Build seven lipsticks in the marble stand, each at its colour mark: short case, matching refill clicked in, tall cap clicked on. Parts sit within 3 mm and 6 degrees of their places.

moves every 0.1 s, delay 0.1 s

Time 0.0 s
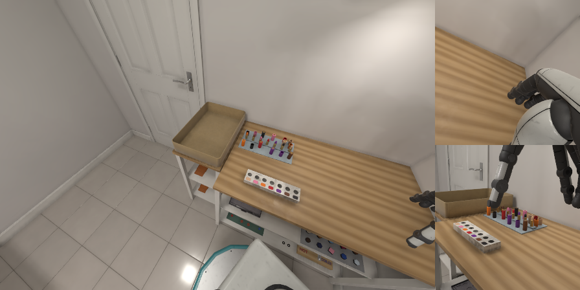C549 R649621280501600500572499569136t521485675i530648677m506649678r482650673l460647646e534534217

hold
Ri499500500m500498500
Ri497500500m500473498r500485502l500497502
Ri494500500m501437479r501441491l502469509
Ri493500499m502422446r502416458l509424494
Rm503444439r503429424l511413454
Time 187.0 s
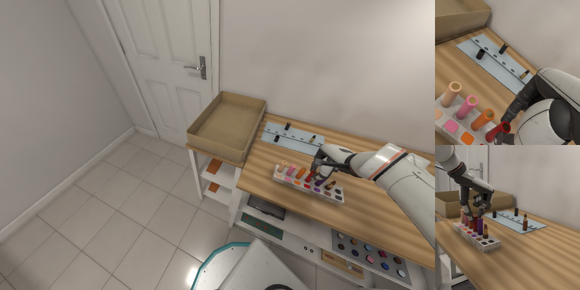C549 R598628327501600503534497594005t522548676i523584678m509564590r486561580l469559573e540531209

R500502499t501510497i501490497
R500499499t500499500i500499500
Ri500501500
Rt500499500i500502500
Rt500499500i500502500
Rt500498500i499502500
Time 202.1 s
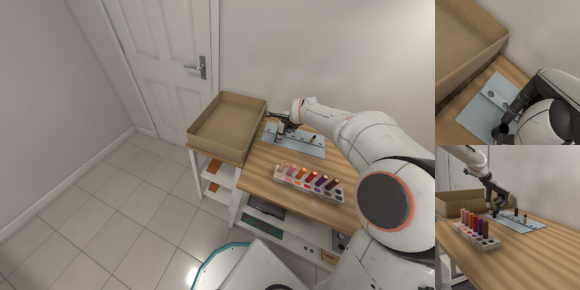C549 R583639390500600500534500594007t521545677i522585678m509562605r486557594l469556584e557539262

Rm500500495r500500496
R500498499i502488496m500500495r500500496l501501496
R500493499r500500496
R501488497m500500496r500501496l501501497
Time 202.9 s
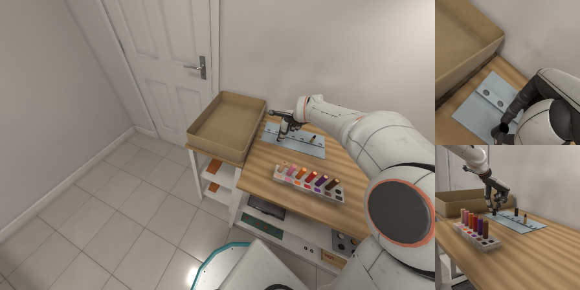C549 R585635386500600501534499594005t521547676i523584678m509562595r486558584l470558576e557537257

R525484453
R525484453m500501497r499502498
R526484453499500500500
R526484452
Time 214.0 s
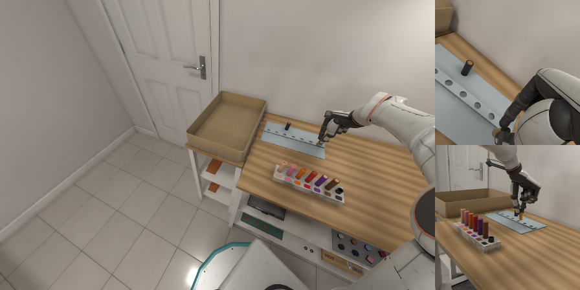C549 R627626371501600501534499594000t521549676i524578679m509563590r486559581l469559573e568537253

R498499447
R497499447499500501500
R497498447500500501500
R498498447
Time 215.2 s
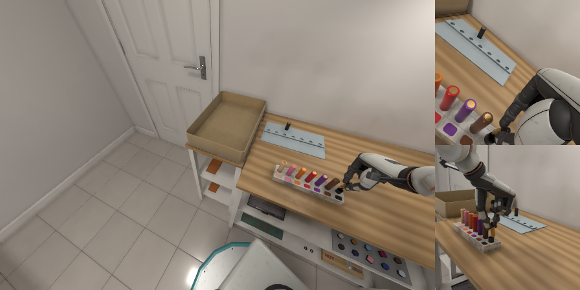C549 R625626315501600503534497594001t521549676i524578679m509564589r486560580l469559573e543530218

R500500499
hold
hold
R500500500
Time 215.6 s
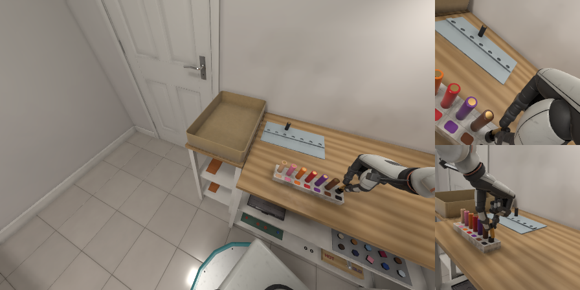C549 R625627314501600502534498594001t522549676i524578679m509564589r486561579l469559573e543530218

R500501501
hold
R500501500
hold
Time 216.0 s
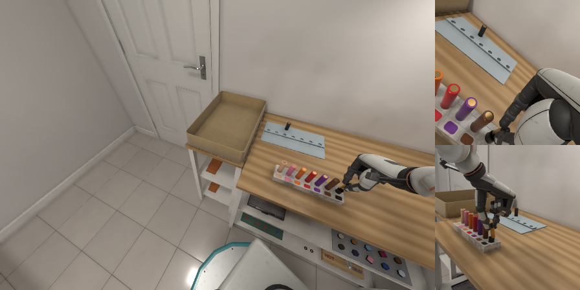C549 R625627315501600502534498594001t522549676i524578679m509564589r486561579l469559573e543530218

hold
R500498501497500501500
R500496503494500502500
R500497504491500503500
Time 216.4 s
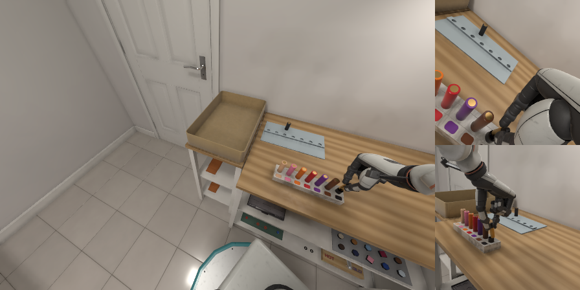C549 R625626315500600499534501594001t522549676i524578679m509564589r486561579l469559573e544530219

R500498503490500504500
hold
R500499500498500501500
hold
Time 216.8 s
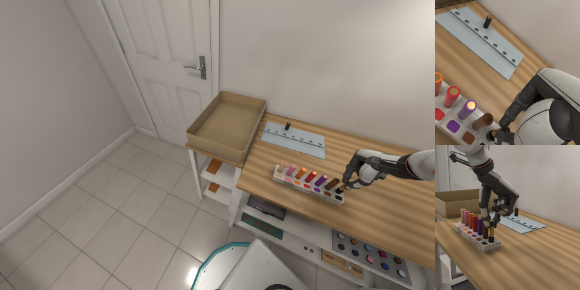C549 R624626316496599489534512593001t522549676i524578679m509564589r486561579l469559573e548529222

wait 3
R500499499
hold
hold
R500499499
hold
hold
R500500499500500499500
R499501499499500498500
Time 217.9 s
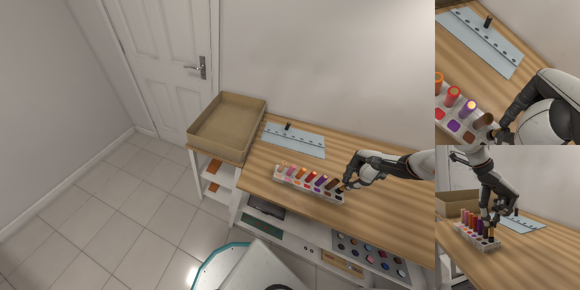C549 R624626315495599488534513593001t522549676i524578679m509564589r486561579l469559573e549529223

R498502499
R498503500499500499500
R499504499
R500504499
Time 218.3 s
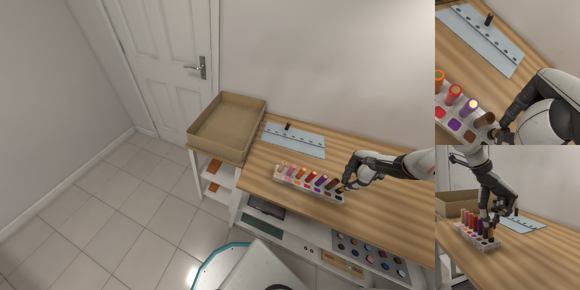C549 R624627315498599487534513593001t522549676i524578679m509564589r486561579l469559573e548529222

R500504499
R500505499
R500505499
R500505499
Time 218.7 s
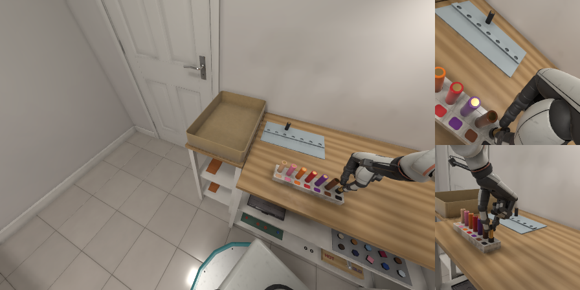C549 R624629315497599486534514593001t522549676i524578679m509564589r486561579l469559573e549529223

R500503500
R500501500
hold
hold
Rt502509498i501491497
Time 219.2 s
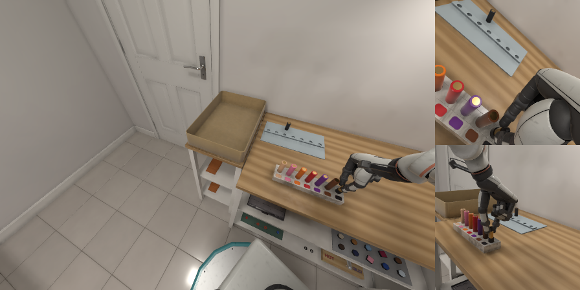C549 R624631315498599487534514593001t522549676i524578679m509564589r486561579l469559573e549529223

R500498499t500501500i500499500
Rt500499500i500501500
Rt500499500i500501500
Rt500498499i500502499
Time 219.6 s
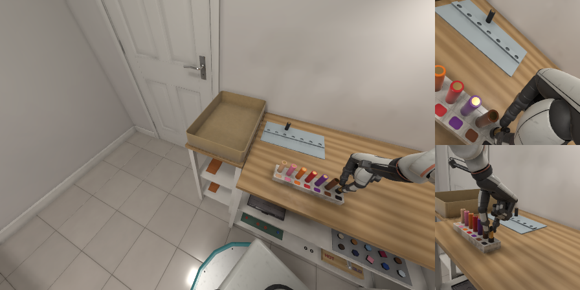C549 R624630315498599487534513593004t522547677i523580679m509564589r486561579l469559573e549529223

Rt501498500i500503500
Rt500491500i498512499m500497504r500498505l500499502
Rt500487500i498516499m500499505l501497508
Rt499488500i498515500m500498510r500498510l500499506
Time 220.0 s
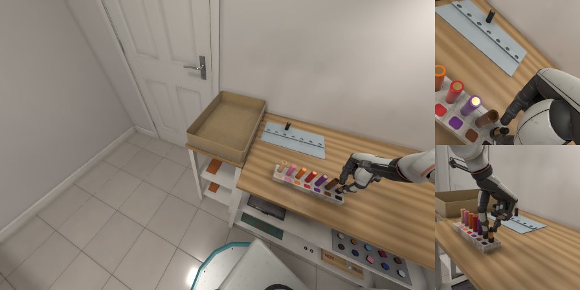C549 R624630315498599487534513593012t522542677i523587678m509563592r486559582l469558574e549529223

Rt500495500i499508500m499500507r500498507l500499503
Rt500504500i499500500m499499510r500498508l501499506
R500501498503500500500t500508500i500494500r500499505
R500504496507500499500i500495500m500500505
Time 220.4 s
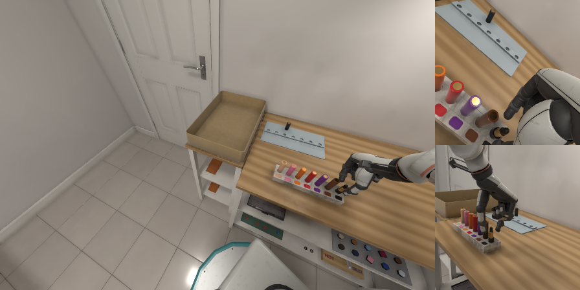C549 R624630315498599487534513593022t521536677i521598678m509561602r486557592l470556582e549529223

R500506495509500498500t500505500i500495500
R501505495509500498500t500504500i500494500
R501503496507500499500
Rt500503500i501494500
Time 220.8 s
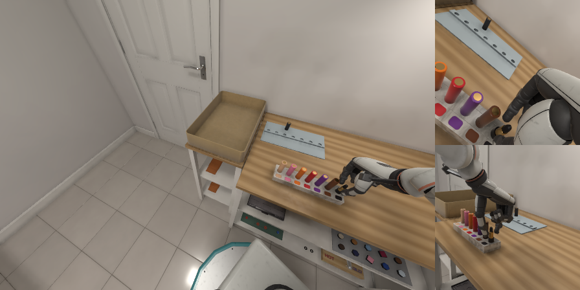C549 R624633314500600499534501594012t522543676i522591678m509561605r486557594l470556585e546530220

Rt500504500i501494500
Ri501494500
Rt500504500i500494500
Rt500504500i500494500
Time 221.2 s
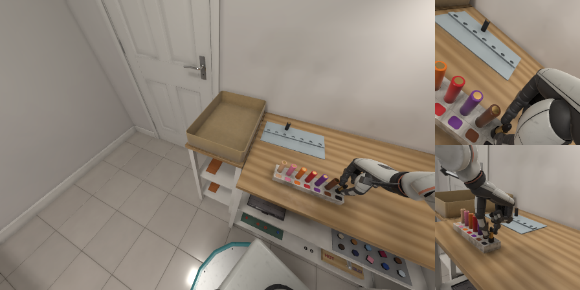C549 R624633314500600501534499594004t522547677i523584678m509562605r486557594l470556585e545530220

Rt500504500i500496500
Rt500504499i501494498m500500499r500500499l500500499
Rt501511496i502488495m500500496r500500496l500500497
Rt501517494i503483493m500499495l501500496
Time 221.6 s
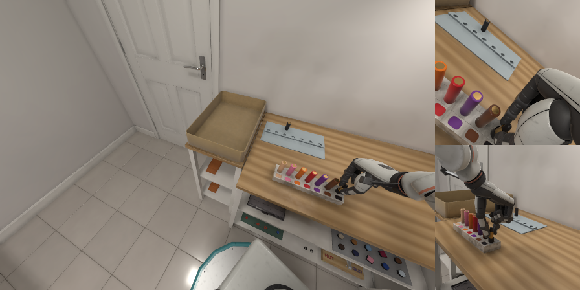C549 R624633314500600501534499594002t522548677i523581679m509562605r486557593l470556584e545530220

Rm500500495r500500496l501501496
Rt501518494i503483494m500500495r500500496l501501496
Rm500500496r500500496
R500500499t502522493i504478492m500500496r500501496l500501497
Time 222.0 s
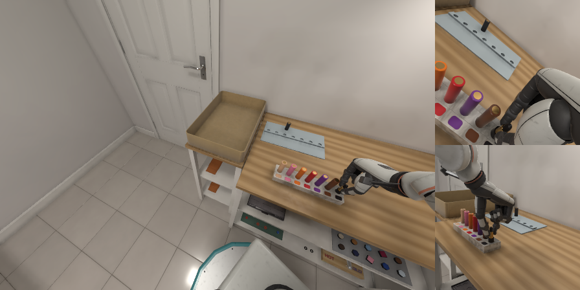C549 R624633314500600501534499594001t521549676i523580678m509562598r486557588l470557579e545530220

R500501499t503522492i504477491m500500496r500501496l500501497
R500503499m500500496r499501496l500501497
R500505499m500500496r499501496l500501497
R500507499m500500496l500501497
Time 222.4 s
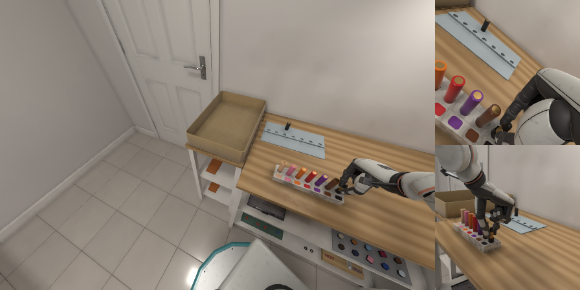C549 R625633314500600501534499594000t521550676i523580678m509562594r486558583l470558575e545530220

R500509499
R499509499m500502497r500502498l500501499
hold
R499508498499500500500
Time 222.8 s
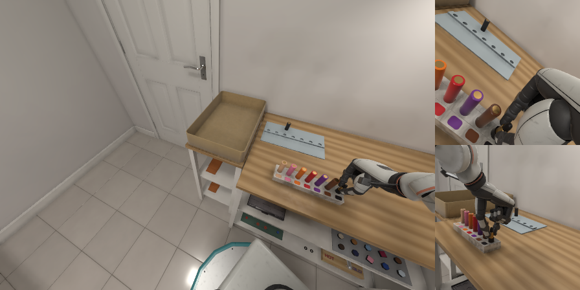C549 R625634315500600501534499594001t521549676i523580678m509563590r486559580l469559573e546530220

Rt503522493r499502499
hold
Rt503520494i503480492
R499505498t501509498i501491497r501500500
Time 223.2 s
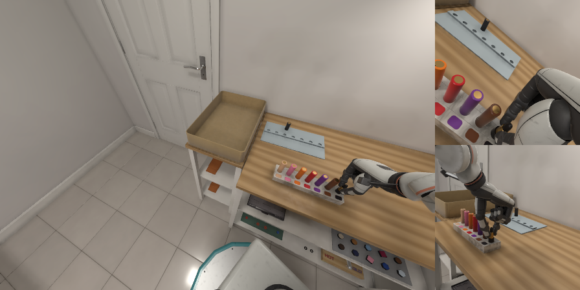C549 R625634315501600501534499594001t521549676i523580678m509564589r485561579l469560572e546530220

R499501498t500500499i500501500r501499500
R500499499t500499500i500501500
R500500499t500498500i500501500
Rt500498500i500501500
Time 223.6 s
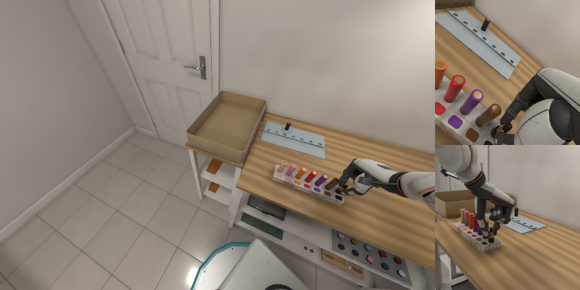C549 R625633314500600500534499594004t521547676i523582678m509564589r486560580l469560573e545530220

Rt500497500i499503500
Rt500490500i498513499m500498507r499500505l501497504
Rt500488501i498517500m500499506r499498505l500498504
R500495500t500491501i499513500m500498511r500498510l501497508
